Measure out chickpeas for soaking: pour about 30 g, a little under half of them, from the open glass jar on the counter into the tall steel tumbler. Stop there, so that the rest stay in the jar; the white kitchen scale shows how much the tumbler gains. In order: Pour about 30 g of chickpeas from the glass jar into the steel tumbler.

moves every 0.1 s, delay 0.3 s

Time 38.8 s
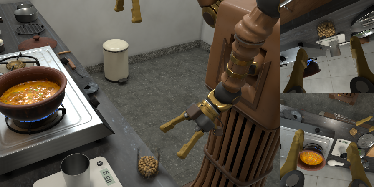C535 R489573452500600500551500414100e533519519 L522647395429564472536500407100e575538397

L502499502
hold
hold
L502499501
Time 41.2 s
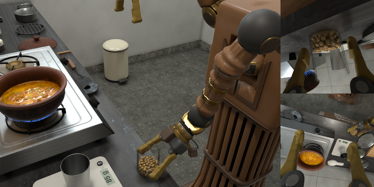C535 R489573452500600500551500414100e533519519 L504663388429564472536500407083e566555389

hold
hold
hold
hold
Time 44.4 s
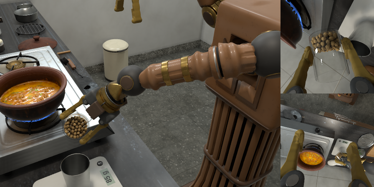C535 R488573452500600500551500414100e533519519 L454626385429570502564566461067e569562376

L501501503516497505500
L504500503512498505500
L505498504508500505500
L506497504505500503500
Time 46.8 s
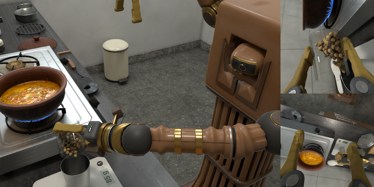C535 R489573452500600500551500414100e533519519 L451629382414531540545584531067e576599360

L505495502500500501500
L503500507488500496500
L502503509480500493500
L502504508478500492500
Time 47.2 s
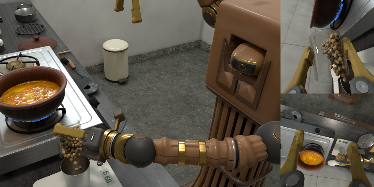C535 R489573452500600500551500414100e533519519 L451627381412520543540581543067e578607361

L503502505484500494500
hold
hold
hold
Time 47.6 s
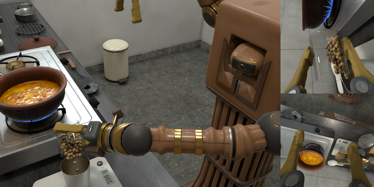C535 R489573452500600500551500414100e533519519 L451630383415535538546585526067e577600360

hold
hold
hold
hold
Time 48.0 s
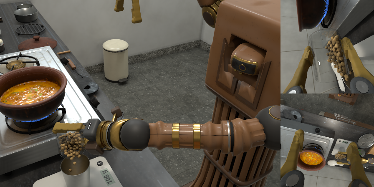C535 R489573452500600500551500414100e533519519 L451630383415538537548585522067e575597361

L505494502
hold
hold
hold
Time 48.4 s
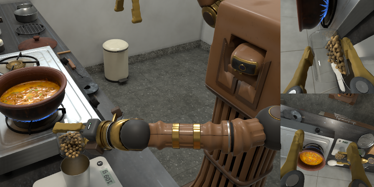C535 R488573452500600500551500414100e533519519 L451630383415538537548585522067e575597361

hold
hold
hold
hold
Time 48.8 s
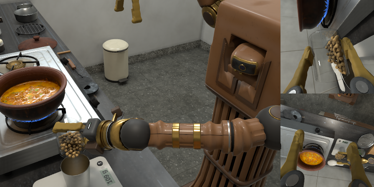C535 R488573452500600500551500414100e533519519 L451630383415538537548585522067e575596361

hold
L506492501506499503500
L507489499513499506500
L507487496519500508500
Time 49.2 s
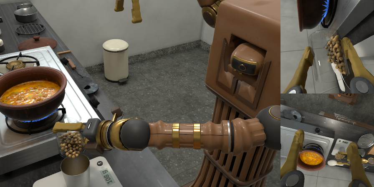C535 R488573452500600500551500414100e533519519 L451630383415538537548585522067e575596361

L507488495518500508500
L506494499506500503500
L504499504493499498500
L502502508483500494500
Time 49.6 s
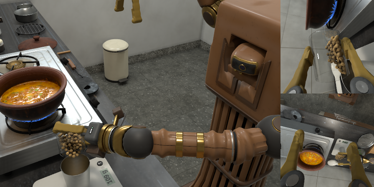C535 R489573452500600500551500414100e533519519 L451628382413529541544583533067e577602360

L502503507481500493500
L503501505486500494500
L504498503492499497500
hold
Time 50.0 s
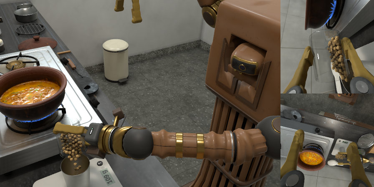C535 R489573452500600500551500414100e533519519 L451628382414529541544584533067e577603360

hold
hold
hold
hold
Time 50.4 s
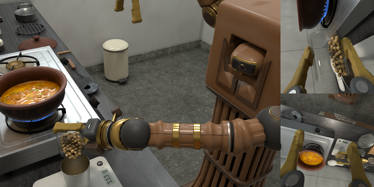C535 R489573452500600500551500414100e533519519 L451630383415538537548585523067e576597361

hold
hold
hold
L506492501506500503500
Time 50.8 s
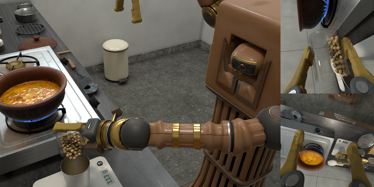C535 R489573452500600500551500414100e533519519 L451630383415538537548585523067e576597361

L506489499512500505500
L507488496517500507500
L507489496516500507500
L506493499505499503500
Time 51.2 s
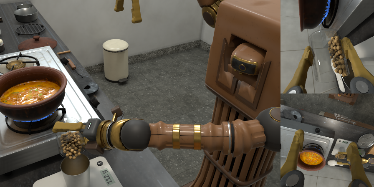C535 R488573452500600500551500414100e533519519 L451629383415537537548585524067e576597361

L504498504493499498500
L503501508484499495500
L502502507483500494500
L503501505487500495500
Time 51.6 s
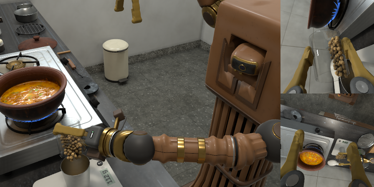C535 R488573452500600500551500414100e533519519 L451628381413525542542582538067e578606361

L504498503
hold
hold
hold
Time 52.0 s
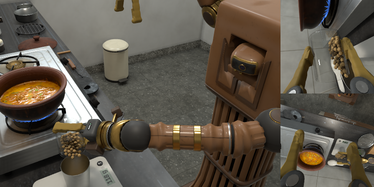C535 R488573452500600500551500414100e533519519 L450630383415538537548585523067e576598361

hold
hold
hold
hold
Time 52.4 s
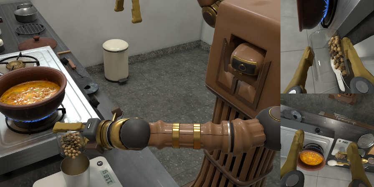C535 R488573452500600500551500414100e533519519 L451630383415539537548585523067e576597361

hold
L505496503497500500500
L504497504494500499500
L504498506489500496500
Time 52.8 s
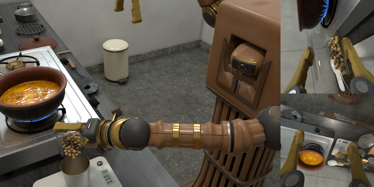C535 R488573452500600500551500414100e533519519 L451630383415539537548584523067e576597361

L504498507484499494500
L504496506481499493500e480474524
L504492506479500492500e480474527
L504488505478500492500
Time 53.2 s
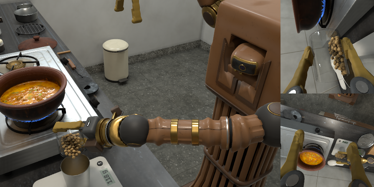C535 R488573452500600500551500414100e533519519 L450631384417544534551584516067e575595362

L505487504478500492500
L506488503478500492500
L508489503479501493500
L512491503479503495500
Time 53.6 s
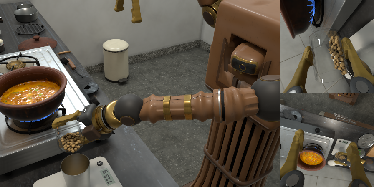C535 R488573452500600500551500414100e533518519 L450630385422559522559580495067e571581366

L517493503479506497500
L522494503479509498500
L525496503480510499500
L528498503480510499500
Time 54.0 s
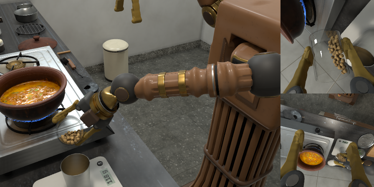C535 R488573452500600500551500414100e533518519 L451627385428569507565571474067e568572373

L531501504480510498500
L534503505480509498500
L536505505480509498500e502484510
L539509504480509498500
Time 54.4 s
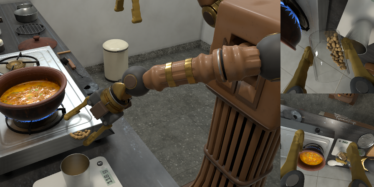C535 R488573452500600500551500414100e533518519 L459627385429570498562561450067e571562373

L542512503480509497500
L544515502480509497500
L545518502480509498500
L547523502480510498500
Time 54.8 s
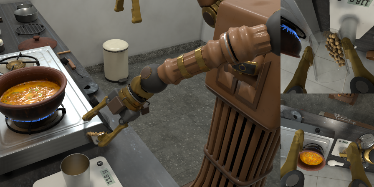C535 R488573452500600500551500414100e533519519 L470629386430571489556545430067e574550376

L547527503481509498500
L547532503481509498500
L544537503483508498500
L538539503485507498500
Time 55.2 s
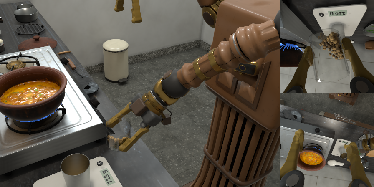C535 R489573452500600500551500414100e533519519 L483634386429568481548527417067e578546375

L530538503488505498500
L522535502492504499500
L516532502496502499500e487534495
L511527501
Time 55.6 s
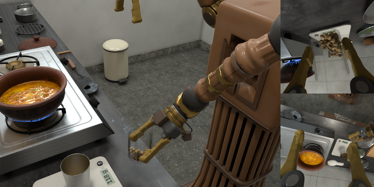C535 R489573452500600500551500414100e533519519 L499648387429565474539506408067e576550374

L507522501499500500500
L504514501
L503509502
hold
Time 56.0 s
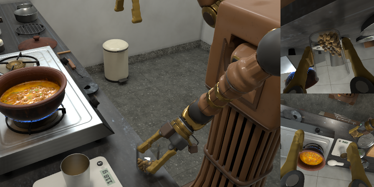C535 R489573452500600500551500414100e533519519 L504659388429564472536500407067e572559373

L502501501
hold
hold
hold
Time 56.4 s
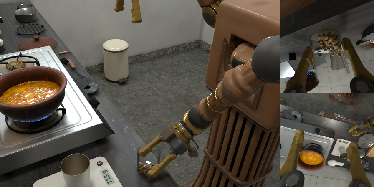C535 R489573452500600500551500414100e533519519 L504663388428564472536500407067e571563373

hold
hold
L501500501500500500533
hold
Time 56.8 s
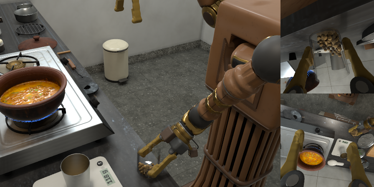C535 R489573452500600500551500414100e533519519 L504663388429564472536500407067e571563373

hold
hold
L502499500
hold
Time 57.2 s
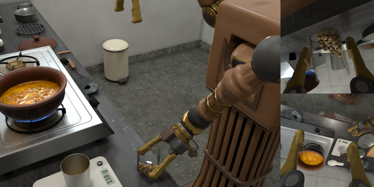C535 R489573452500600500551500414100e533519519 L504663388429564472536500407092e571563373

L503497501
L506495503
L512489505
L520482508
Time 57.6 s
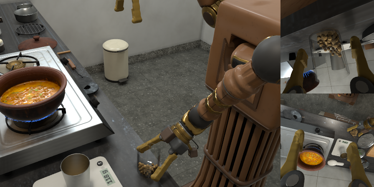C535 R489573452500600500551500414100e533519519 L504663388429564472536500407100e571563373

L527474510
L531466512
L531462512
L530459512
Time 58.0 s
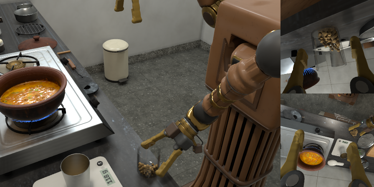C535 R489573452500600500551500414100e533519519 L509658390429564472536500407100e572559373

L525461510
L521465508e519475499
L515472507
L510480505
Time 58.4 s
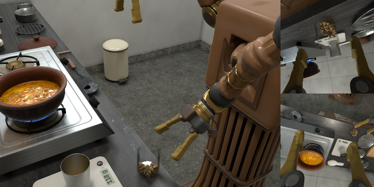C535 R489573452500600500551500414100e533519519 L518647393428564472536500407100e578547374

L506488503
hold
hold
L501499501
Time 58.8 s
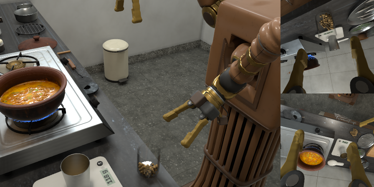C535 R489573452500600500551500414100e533519519 L524636395429564472536500407100e584538375

hold
hold
hold
hold
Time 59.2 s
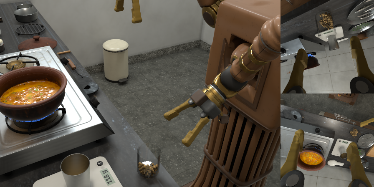C535 R489573452500600500551500414100e533519519 L524635395429564472536500407100e585537375

L501501501
hold
hold
hold
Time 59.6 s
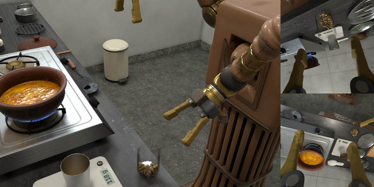C535 R489573452500600500551500414100e533519519 L524635395429564472536500407100e585537375

hold
hold
hold
hold
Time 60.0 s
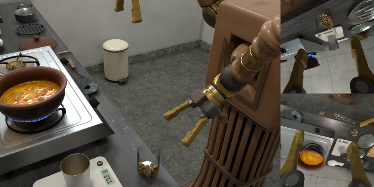C535 R489573452500600500551500414100e533519519 L524635395429564472536500407100e585537375

hold
hold
hold
hold
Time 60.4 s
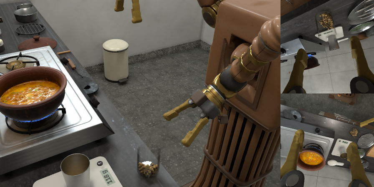C535 R489573452500600500551500414100e533519519 L524635395429564472536500407100e585537375

hold
hold
hold
hold
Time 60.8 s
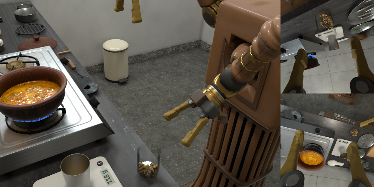C535 R489573452500600500551500414100e533519519 L524635395429564472536500407100e585537375

hold
hold
hold
hold
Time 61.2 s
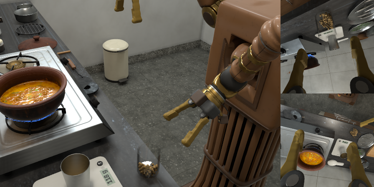C535 R489573452500600500551500414100e533519519 L524635395429564472536500407100e585537375

done
